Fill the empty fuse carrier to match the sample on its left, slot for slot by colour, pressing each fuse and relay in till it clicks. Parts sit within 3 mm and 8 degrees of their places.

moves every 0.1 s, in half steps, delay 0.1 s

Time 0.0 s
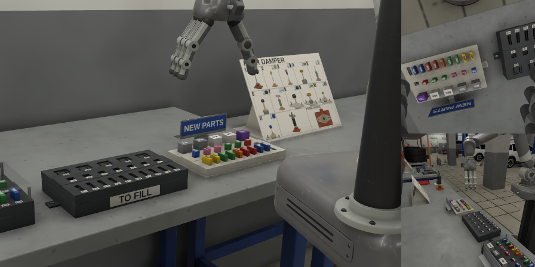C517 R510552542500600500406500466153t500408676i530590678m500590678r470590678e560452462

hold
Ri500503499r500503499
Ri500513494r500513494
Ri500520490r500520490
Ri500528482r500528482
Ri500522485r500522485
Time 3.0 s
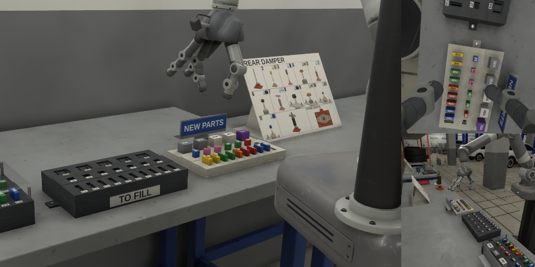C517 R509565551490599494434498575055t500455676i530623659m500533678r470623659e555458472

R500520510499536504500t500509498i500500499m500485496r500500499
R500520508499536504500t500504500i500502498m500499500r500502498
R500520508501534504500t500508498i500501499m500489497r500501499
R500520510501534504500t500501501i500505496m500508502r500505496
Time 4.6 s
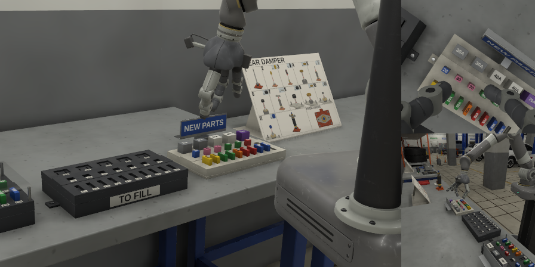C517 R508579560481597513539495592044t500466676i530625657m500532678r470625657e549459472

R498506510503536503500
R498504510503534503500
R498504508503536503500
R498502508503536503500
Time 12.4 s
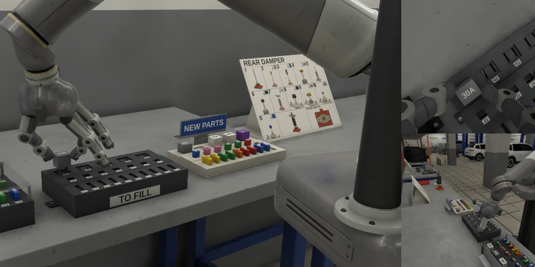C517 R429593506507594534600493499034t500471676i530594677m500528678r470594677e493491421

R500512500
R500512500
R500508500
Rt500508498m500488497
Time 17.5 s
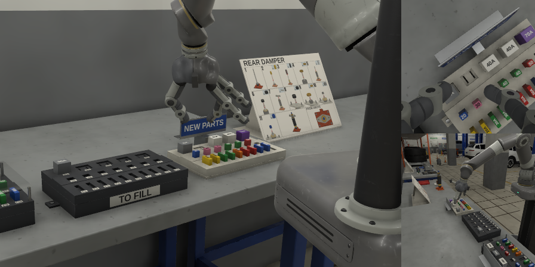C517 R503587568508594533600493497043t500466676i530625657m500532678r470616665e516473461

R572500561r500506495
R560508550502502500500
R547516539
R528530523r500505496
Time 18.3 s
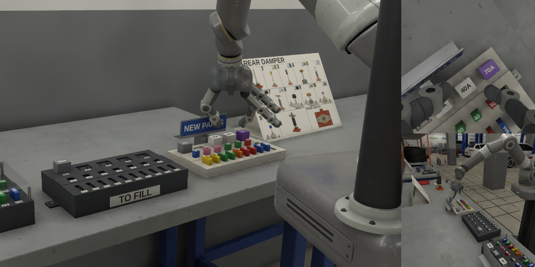C517 R523595584508594534600493496043t500466676i530625657m500532678r470622660e523478477

R500526498
R500518498
R500512500
R500506500
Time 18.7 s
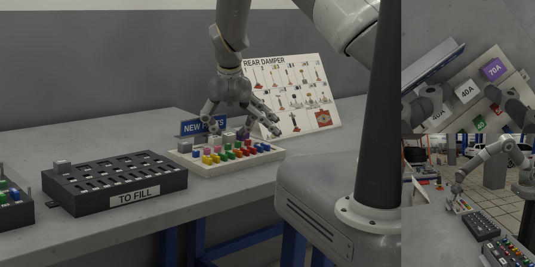C517 R523601584508594534600493496043t500466676i530625657m500532678r470624657e522481479

hold
hold
R500502498500496500500t500504500m500496500
R501504496500494500500t500505500
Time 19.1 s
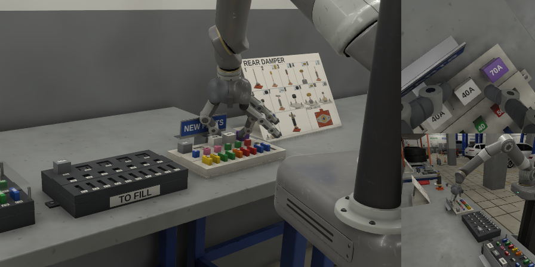C517 R523602584508594534600493496043t500466676i530625657m500532678r470624657e522481480

Rt500505500m500496500
Rt500505500m500496500
R500496500t500501500m500499500
R500492500t500505499i500497502m500492498r500497503
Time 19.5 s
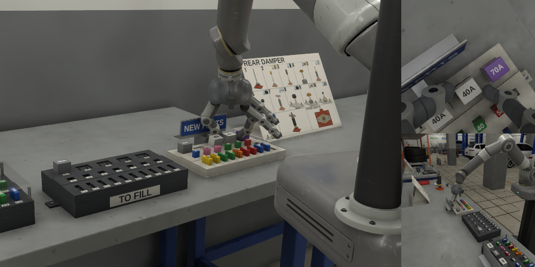C517 R523603584507594534600493498036t500470676i530625657m500529678r470624657e523480480

R500478500t500510497i500494505m500484495r500493506
R498462500t500513495i500493506m500479493r500493506
R493444492i500492506r500492506
R483434484t500514496i500492506m500480494r500492506
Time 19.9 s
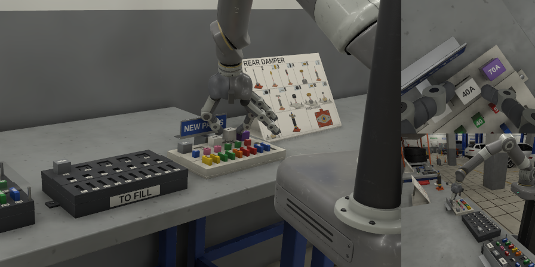C517 R523598584507594535600493498033t500471676i530620661m500527677r470619662e523478478

R467444472i500492506r500492506
R454462459i500492505r500492505
R440478448i500492505m500479493r500492505
R430490437i500492505r500492505
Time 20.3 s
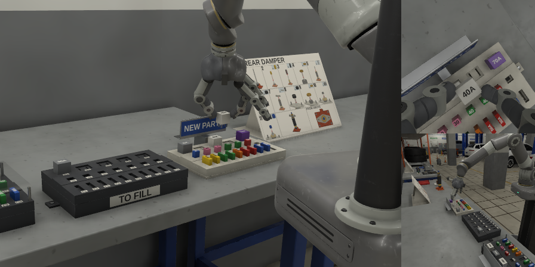C517 R517586578507594535600493499033t500472676i530610668m500527678r470610668e522472469

R427496434i500492505r500492505
R427500434i500492504r500492504
R426500436
R427502434
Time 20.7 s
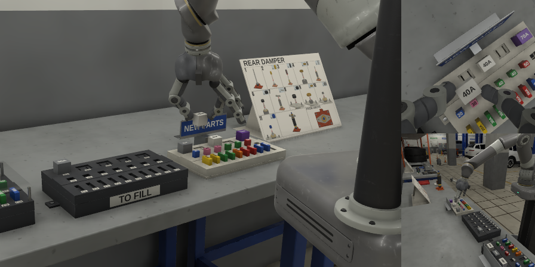C517 R500585564507594535600493498033t500472676i530601674m500527678r470601674e516470456

R427502434i500496501r500496501
R427500434
R428500437
R433502440e484506464
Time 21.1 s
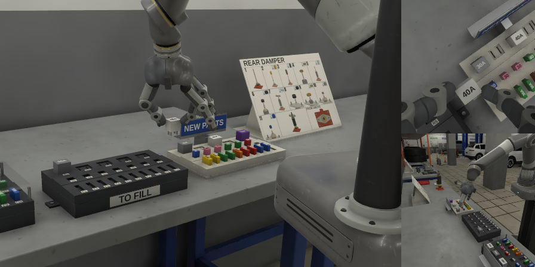C517 R484585549507594535600493498033t500472676i530595676m500527678r470595676e510472445

R445506451
R457514462
R473524475
R484530488
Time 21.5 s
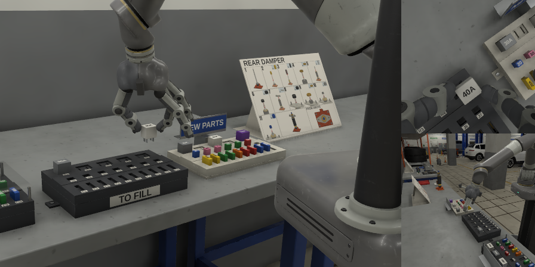C517 R471586538508594535600493498033t500472676i530594676m500527678r470594676e506474437

R495528495
R500522498
R502510500
hold
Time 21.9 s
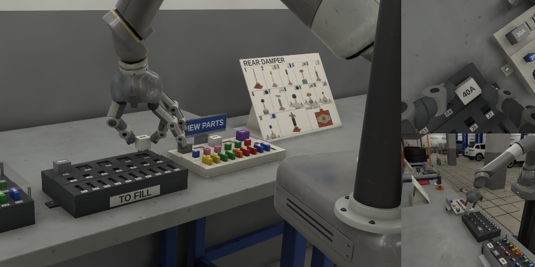C517 R469592536508594534600493498033t500472676i530594676m500527678r470594676e504477437

R500500500
hold
hold
R500502500
R498506498
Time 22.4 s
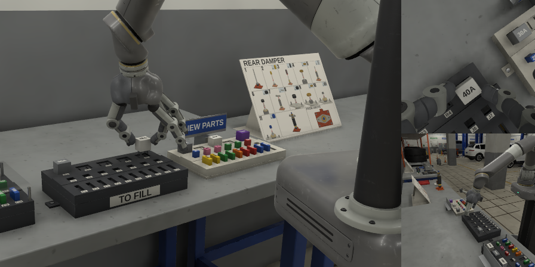C517 R469593536507594534600493498033t500472676i530594676m500527678r470594676e504477438

R498512498
R500514498
R500512500
R500510500
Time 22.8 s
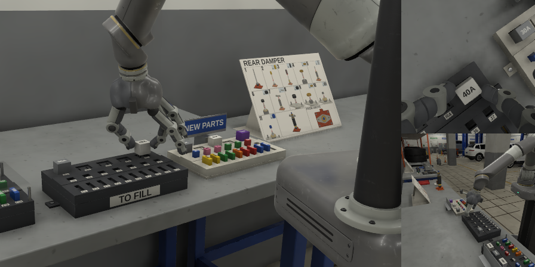C517 R469595536507594535600493498033t500472676i530594676m500527678r470594676e503478438

hold
hold
hold
R500510500t500522492i500504499m500466486r500504499
R500516500t500534484m500451473
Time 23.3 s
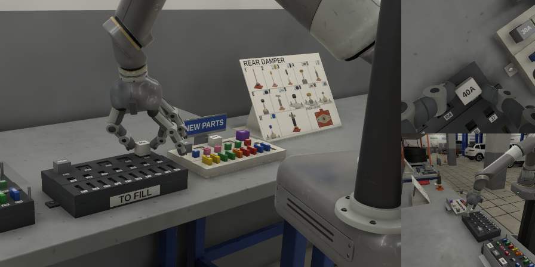C517 R469596536507594535600493498033t500472676i530594676m500527677r470594676e502478438

R500526500t500536483i500502500m500448471r500502500
R502532500i500498501r500498501
R502530498
R502524500m500448471
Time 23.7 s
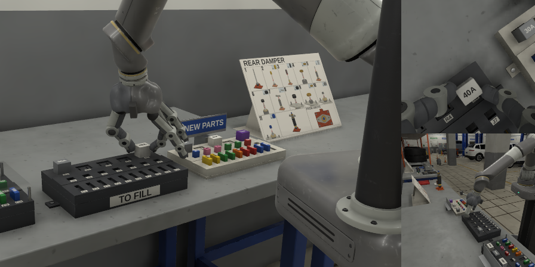C517 R469598536507593535600493499031t500473675i530597676m500527677r470597676e502479438

R502506498i500499500r500499500
R502494498
R500494498
R500494498
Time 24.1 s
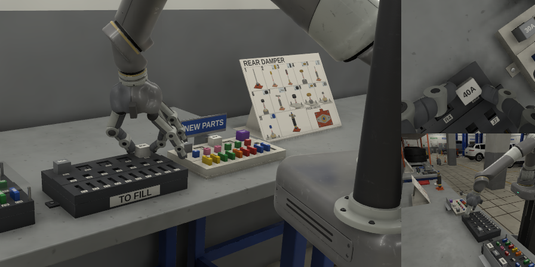C517 R469598536507594534600493498031t500473675i530595676m500527677r470595676e502479438

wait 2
Rt500519493m500471489
R500496500t500499500m500499500
R500494500t500498500m500501500
R500490500t500498500m500502500
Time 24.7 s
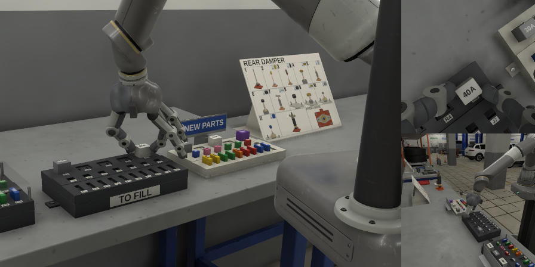C517 R469597536507594534600493498034t500471675i530595676m500528678r470595676e502479438

R500484500t500498500m500502500
R502478500
R502472500t500498500
R502470500498498500500t500497500i500514493m500501500r500514493
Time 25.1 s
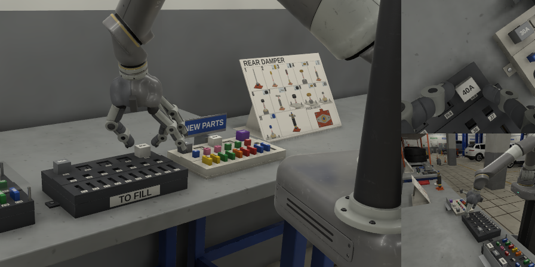C517 R469593536507594535600493498038t500469675i530595676m500531678r470595676e503477438

R507474506498494500500i500517491m500501500r500517491
R517480516496490499500t500497500i500517490r500517490
R534486530494484501500i500516489m500501500r500516489
R547488545492478500500i500514490r500513490
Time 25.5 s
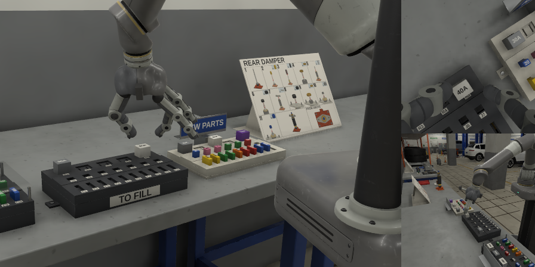C517 R471588538506594533600492505042t500466675i530612667m500531678r470612667e507474439

R561494557490476500500i500510492r500510492
R568498564490476500500
R571498567490476500500i500502498
R573498568490478500500i500504496r500502499
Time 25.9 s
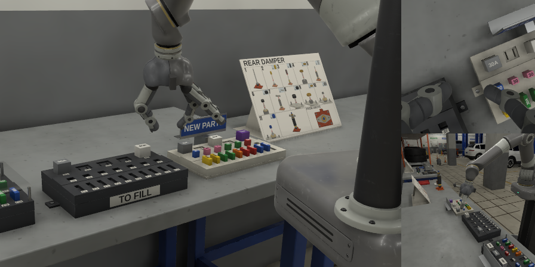C517 R485587551501596526597493524044t500465675i530621660m500532678r470623658e516469453

R575498568492478498500
R573500568492476498500
R570500565490476498500i500503497
R566500562492476498500
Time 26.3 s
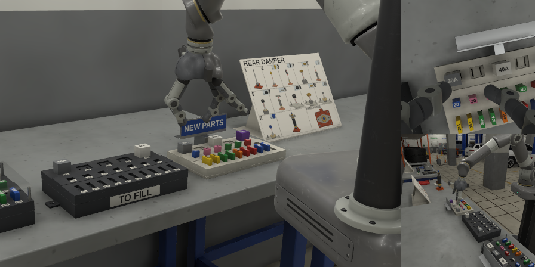C517 R501587566498598519591494542044t500465675i530621660m500532678r470624658e526469468

R554508551492478498500
R541518538493478496500i500503497
R527532525495482497500
R513542513497488497500
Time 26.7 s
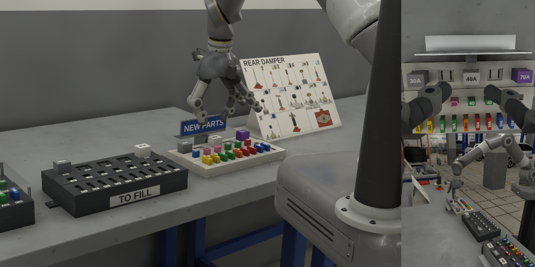C517 R512590576498599513582495557044t500465675i530620661m500532678r470623658e532474481

R505544505498494500500i500503497
R502540502500498500500
R502532500i500503497
R500526498i500506495
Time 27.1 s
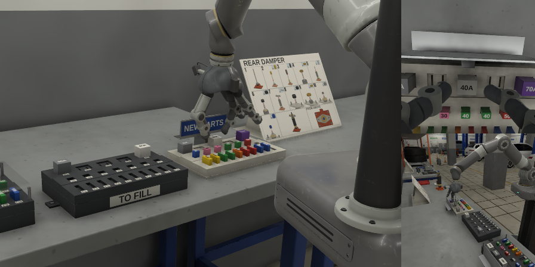C517 R514599577498599511579495561044t500465675i530618662m500532678r470623658e532479486

R500520500
R500512500i500508493
R500504500i500503497
hold
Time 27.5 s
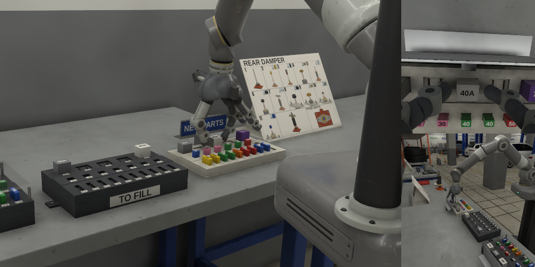C517 R514603577498599511579495561044t500465675i530625657m500532678r470623658e531481488

hold
R500500500t500504500m500496500
hold
Rm500496500
Rt500504500m500496500
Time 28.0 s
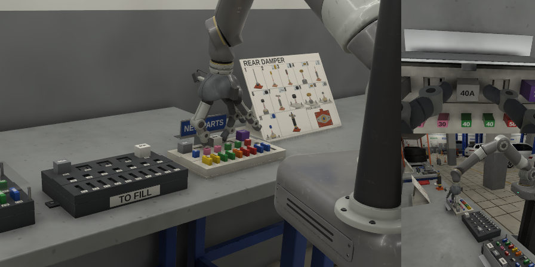C517 R514603577498599511579495561039t500468675i530624657m500530678r470623658e531481488

Rm500496500
Rt500504500m500496500
Rt500504500m500496500
Rm500496500
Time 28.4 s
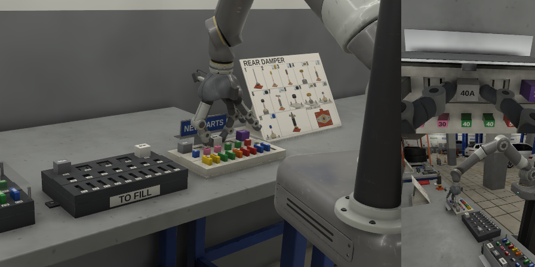C517 R514603577498599511579495561031t500471675i530624657m500525678r470623658e531481488

Rt500504500m500496500
Rt500511496i500497503m500481493r500499500
Rt500524490i500493506m500462481r500496503
Rt500535483m500449468r500493506
R500498500t500534483i500492506m500451469r500493505
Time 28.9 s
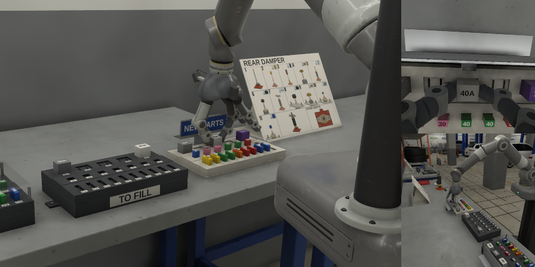C517 R514603577498599511579495561024t500474675i530622659m500522677r470619662e531481488

R500496500t500535483i500492506m500450469r500494504
R500484500t500534483i500492506r500495504
R500470500i500492505r500492505
R497454495i500492505r500492505
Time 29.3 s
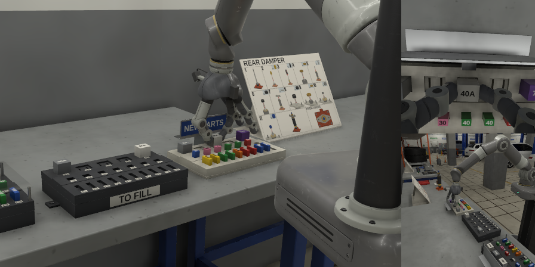C517 R514602577498599511579495561023t500476675i530613667m500521677r470611668e532480487

R488440489i500492505r500495503
R474440478i500492505r500496502
R459454464i500493504r500496502
R445470451
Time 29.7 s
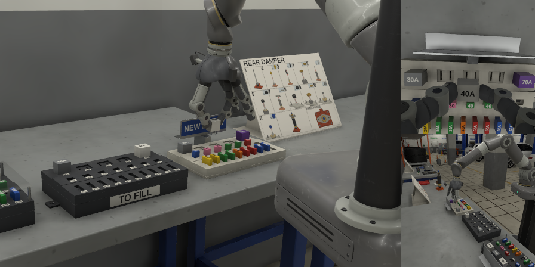C517 R511590575498599512579495561023t500476674i530603673m500521677r470604672e532474482

R433484442r500496502
R426494436
R425498434
R423500434i500498500r500497501
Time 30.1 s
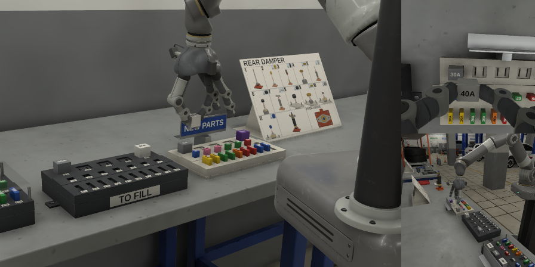C517 R496585562498599512579495561023t500476674i530599675m500521677r470599675e528470472

R425502434
R425502432
R425500434i500498501r500498501
R423498434
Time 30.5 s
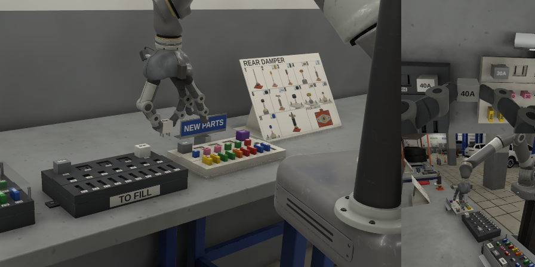C517 R479586547498599512579494561023t500476674i530597675m500521677r470596676e522469463

R425500434
R426500436
R430500437
R436504445
